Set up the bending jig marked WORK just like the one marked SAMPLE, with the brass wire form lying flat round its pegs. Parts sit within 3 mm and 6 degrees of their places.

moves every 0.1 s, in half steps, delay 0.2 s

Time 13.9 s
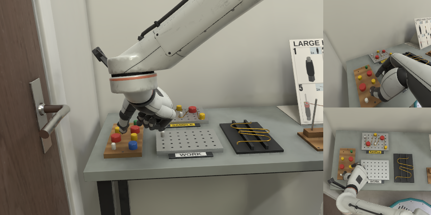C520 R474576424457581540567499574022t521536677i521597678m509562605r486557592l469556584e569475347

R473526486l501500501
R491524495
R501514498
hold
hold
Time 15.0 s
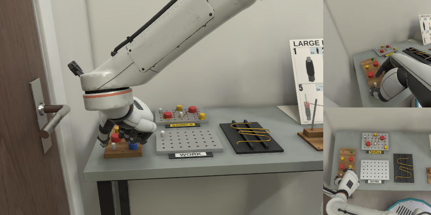C520 R466583420456581539566500575018t521539677i521594679m509562605r486557593l470555585e561479348

R502510499t500504500
R502506499t500504500i500496500
Rt500504500i500497500
Rt500504500i500497500
Rt500504500i501496500
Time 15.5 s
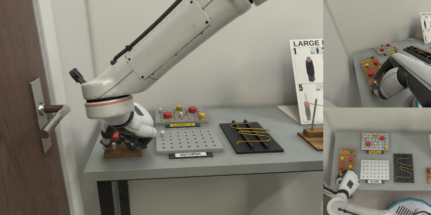C520 R466586421456581539566500575007t522545677i522585678m509562605r486557593l470555585e559479348

Rt499504500i500496500
Rt499504500i500496500
Rt500505500i500496500
Rt500502499i500498499l500500499
Rt501506498i501494498m500500496r500500497l500501497
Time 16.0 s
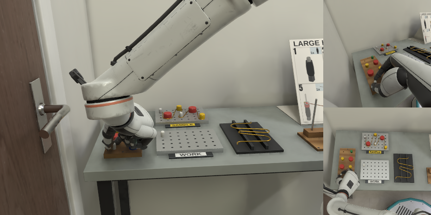C520 R466586421456581539566500575000t521550677i523581678m509562605r486557593l470555585e559479348

Rt501507497r500500496l501500496
Rt501508498i501493498m500500495r500500496l501501496
Rm500500495r500500496l501501496
Rr500500496l501501496
R502494501m500500496r500501496l500501497
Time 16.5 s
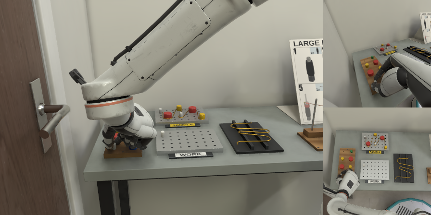C520 R466586421456581539566500575000t522551676i523580678m509562600r486557589l470556580e559479348

R502488501m500500496r499501496l500501497
R504482501
R504478499m500500496r499501496l500501497
R506466500
R512454502m500500496r500502497l500501497
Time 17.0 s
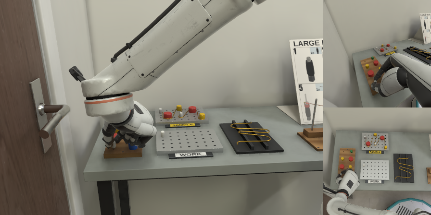C520 R466583421456581539566500575000t522551676i523580678m509563594r486558583l470558575e561478348

R540462506496504505500
R572480510490510512500m500501497r500502499
R590492513488512513500
R598496513488514513500
R602498514488514513500
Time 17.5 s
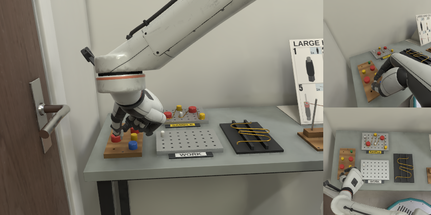C520 R477576422453580537569507572000t522551676i523580678m509564589r486560580l469559572e575472346

R604498515487516515500
R603498513486516512500
R599498511486514512500
R595500512488514513500
R584504511488514511500
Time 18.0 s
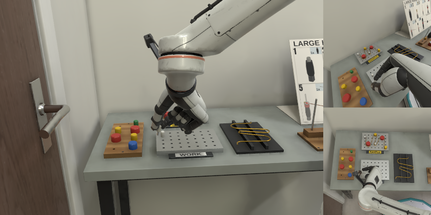C520 R504575425446577534576526560000t522551676i523580678m509564589r486561580l469559572e598468340

R560516508492510506500
R536530505496506501500
R518534503
R506526502
R500514500
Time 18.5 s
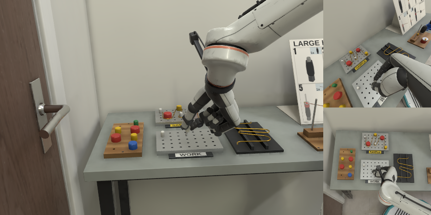C520 R521580427443575533578536551000t522551676i523580678m509564589r486561580l469559572e605468336

R501504498
hold
hold
hold
R500504500
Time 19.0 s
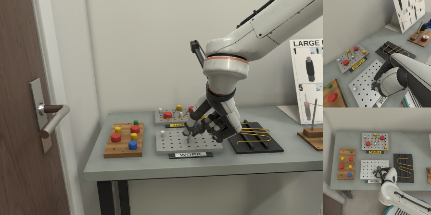C520 R521583427444576533578536551000t522551676i523580678m509564589r486561580l469559572e604468337

R500508500
R500508500
R502504501
R506502502
R506500502502500499500
R500500500507500490500
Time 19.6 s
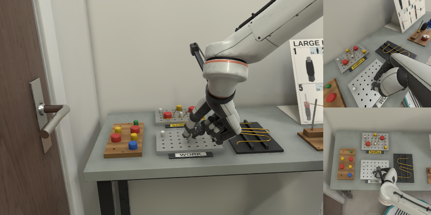C520 R521584427444576533578536551000t522551676i523580678m509564589r486561580l469559572e603468337

R493500496513500479500
R488500492516500474500
R486502490519500472500
R486506491518500474500
R486508491518500476500
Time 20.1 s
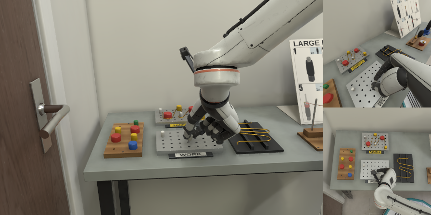C520 R521584427456580541582518554000t522551676i523580678m509564589r486561580l469559572e595468341

R491506495511500485500
hold
R502500501
hold
hold
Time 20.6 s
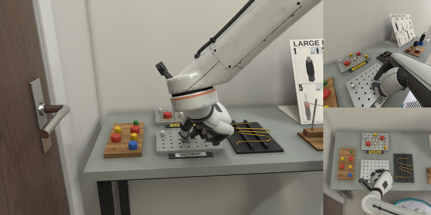C520 R519585426468581549583500555000t522551677i523580678m509564589r486561580l469559572e587469344

R500502500t500505498i501495498
R500504500t500502500i500498500
Rt500499500i500501500
Rt500499500i500502500
R502498501t500498500i500502500
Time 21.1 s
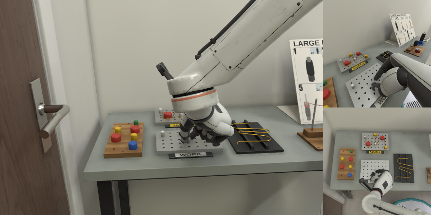C520 R519586426467581549583500555000t521550677i523580678m509564589r486561580l469559572e587469344

R502490501t500498500i499503500
R500470500t500495500i499506500m500499503r500499502l500499502
R493452502t500490500i498512500r500496505
R464452508500494500500t500489500i499513500m500500507r500498508l501497507
R428464516500488500500m500497508r500499506l501499504
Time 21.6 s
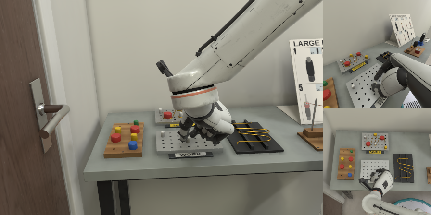C520 R519582426467581549583500555007t521546677i522585678m509563590r486560581l469559573e590469343

R406482521501484498500i500504500m499499510r500500503l501498507
R399494523502482501500m499500507r500500503l501499506
R399500522501482502500m500502505r500500503
R402500520501482502500m500500503r500500503
R418508517501484502500m500500503r500500503l500500501
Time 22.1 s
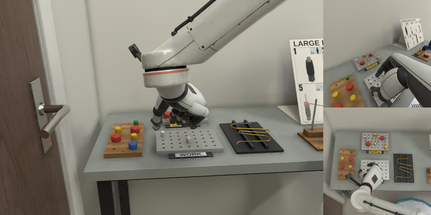C520 R497575431462581544576500565022t521536677i522597678m509562602r486558589l470555583e578472347

R440518513501486502500r500500503
R467526507
R489526501
R501516498
hold
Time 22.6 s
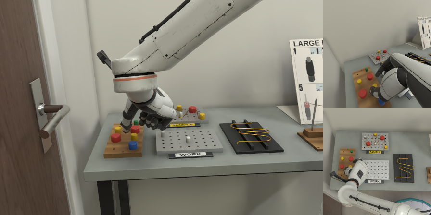C520 R479580434458581540569500573022t521536677i522597678m509562605r486557594l469555584e568476351

hold
hold
R502498501
hold
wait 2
R502506501t500506500i500495500
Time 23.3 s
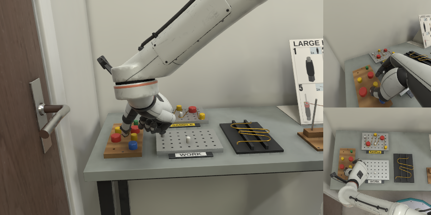C520 R479581434457581540568500573022t521536677i522597678m509562605r486558594l469555584e568476351

R504514501
R504516501t500505500i500495500
R502514501t500505500i500495500
R502512501t500504500i500495500
R502508499t500505500i500494500
Rt500505500i500494500
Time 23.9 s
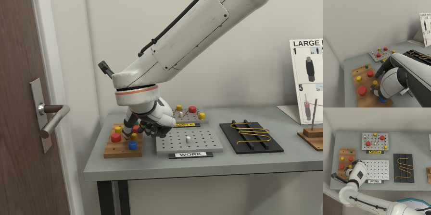C520 R479585434457581540568500573011t521544677i522590678m509562605r486558594l469555584e566477352

Rt500505500i501494500
Rt499499500
Rt500504498i501496498m500500499r500500499
Rt501509497i501493497m500500495r500500496l501501497
Rt501510497l501501496
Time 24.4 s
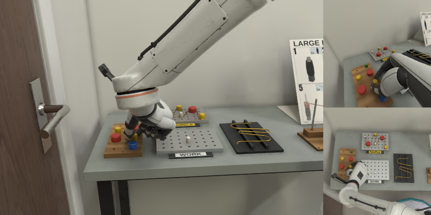C520 R479586434457581540568500573006t521546677i523584679m509562605r486558594l469555584e566477352

Rm500500495r500500496
R502498501m500500496r500500496l501501497
R502494501m500500496r500500496l501501497
R502488501t501507498m500500496r500501496l501501497
R502484501m500500496r500501496l500501497
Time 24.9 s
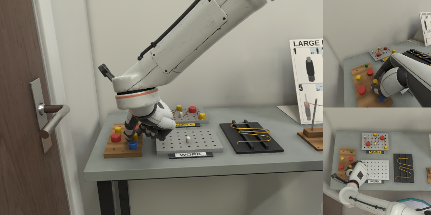C520 R479586434457581540568500573004t522548676i523584678m509562598r486558587l470557579e566477352

R504478501i501493498m500500496r499501496l500501497
R504466499m500500496r499501496l500501497
R510456501m500500496l500501497
R537462509494500505500
R567476520488502511500m500501498r500502498
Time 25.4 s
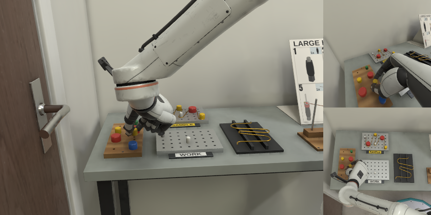C520 R480580434457581540568500573004t522548676i523584678m509562592r486559581l469559574e570475350

R588488527485504514500
R596494527485504514500
R596496527486504512500
R596498527486506512500
R592500526486506512500
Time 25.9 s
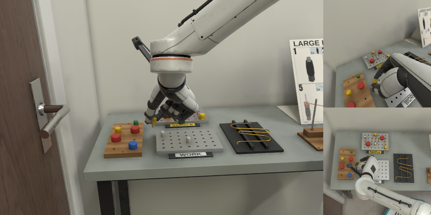C520 R499575440449579532569516571005t522548676i523584678m509563590r486560580l469559572e590469346

R583502523486504512500
R558516516491504508500
R535532509
R513534504498502499500
R504524501
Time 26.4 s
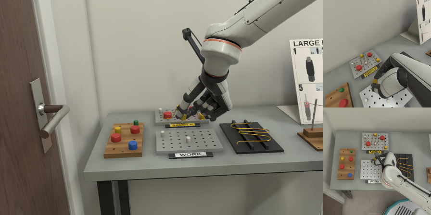C520 R519578445441576526569531566005t522548676i523584678m509564590r486560580l469559572e599468341

R502512499
hold
hold
hold
R500500500
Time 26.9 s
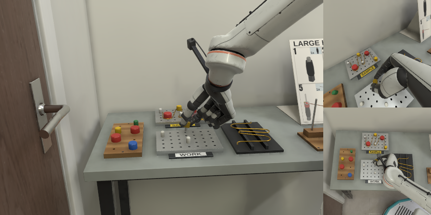C520 R520582445441577525569531565005t522548676i523584678m509564590r486560580l469559572e597468343

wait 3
R500504500
R498508499
R498508499
R502504501
R505502504
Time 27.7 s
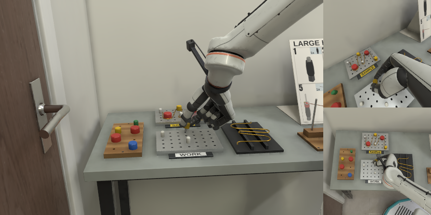C520 R520584445441577525569531565005t522548676i523584678m509564590r486560580l469559572e596468344

R505502504502500499500
R500500500509500492500
R495500494513500483500
R490500491518500481500
R490502491520500481500
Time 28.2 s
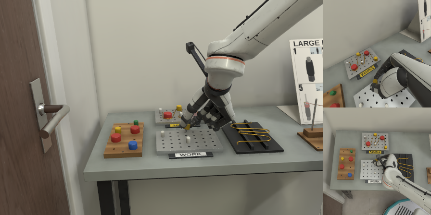C520 R520584446445578528570526566005t523547676i523584678m509564590r486560580l469559572e595468344

R490504491520500481500
R490504491518502481500
R493502496512502489500
R498502499505500497500
hold
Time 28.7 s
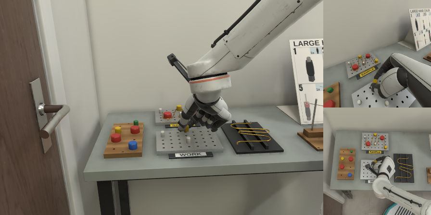C520 R519585444459581542573501568005t523548676i523584678m509564590r486560580l469559572e588469347

hold
R500498500
hold
hold
hold
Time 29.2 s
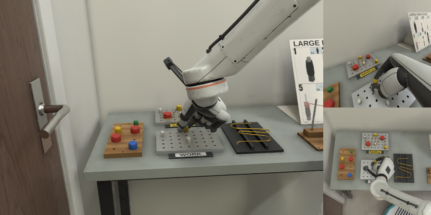C520 R518585444459581543573500569005t522548676i523584678m509564590r486560580l469559572e588470347

R502502501t500504499i500496499
R502504501t501500500i500499500
Rt500499500i500501500
Rt500498500i500502500
R500498500t500498500i500503500
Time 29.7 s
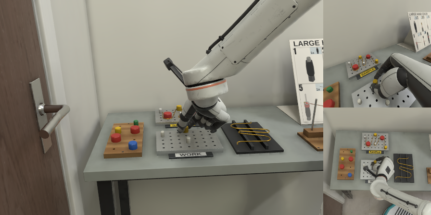C520 R518586444459581543573500569007t523546676i523585678m509564590r486560580l469559572e588470347

R500490500t500498500i500503500
R501470498t499492500i499509500m500500503r500500504l501498503
R494452500t499492500i499509500m500498510r500498505l501496505
R460452500i499507500m500500508r500496506l501497507
R424464504500502500500m500500504r500498507
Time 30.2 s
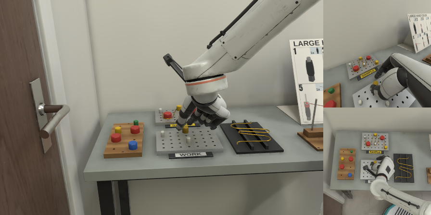C520 R518580444459581543573500569018t522539676i522594678m509563594r486560583l470557575e591469345

R400482505t500499500m499500503
R392494505m499500503r500500506l500500502
R393500503500502500500m500500503r500500503l500500502
R392500505m500500503r500500503l500500503
R394500505m500500503
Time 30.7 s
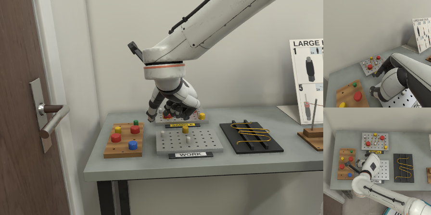C520 R492575445461581543574500567022t521536676i522597678m509562600r486557592l469556581e574473352

R398500504501500502500m500500503l501500502
R415508503m500500503
R435518501
R466524502l500500501
R487524500
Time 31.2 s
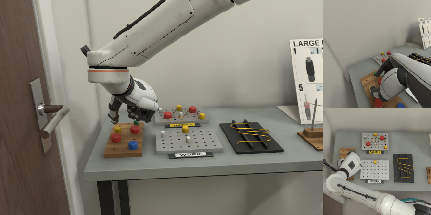C520 R467578447462581544575499566022t521536676i522597678m509562605r486557594l470556584e555484357

R500514500
R502504499499500502500
R504498501
hold
hold
